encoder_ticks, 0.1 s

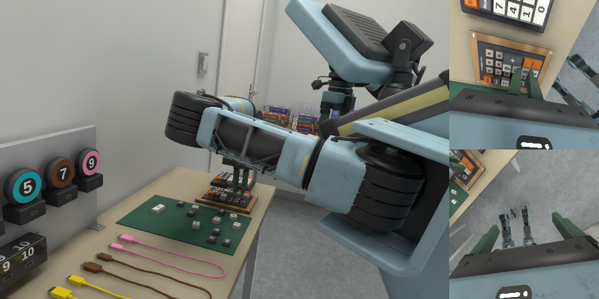R joints 152 43 -81 129 -55 98 -90, 331 -156 232, 0 0 -100, 0 -100 0, 110. L joints 131 17 -100 96 -83 82 13, 499 31 41, 0 0 -100, -91 -42 0, 13. Torso joints 318. Base. Camera -36 717 398, 64 -72 -27, -73 -68 10
3782,2538,1124,3513,1425,3161,1024,110,3540,2243,912,3137,1105,2980,2190,13,318,0,0,2048

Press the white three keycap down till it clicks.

3781,2537,1123,3512,1424,3162,1023,110,3546,2294,916,3143,1109,2993,2134,25,318,0,0,2048
